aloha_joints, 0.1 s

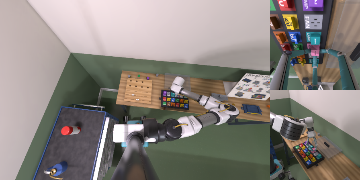R joints 79 80 -108 126 58 -87 91, 382 -492 59, -6 -37 -93, 80 -57 18, 23, tips 0 -21 199, 18 14 199, -9 5 196. Torso joints 460. Base. Camera 32 -11 1103, 36 0 -93, -1 -100 -1
[1.371, 1.391, -1.890, 2.205, 1.020, -1.525, 1.582, 0.13, 0.000, -0.021, 0.199, 0.018, 0.014, 0.199, -0.009, 0.005, 0.196, 0.460, 0.000, 0.000, 0.000]

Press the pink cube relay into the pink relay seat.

[1.374, 1.393, -1.887, 2.210, 1.021, -1.532, 1.583, 0.15, 0.000, -0.021, 0.199, 0.019, 0.014, 0.199, -0.011, 0.006, 0.197, 0.460, 0.000, 0.000, 0.000]
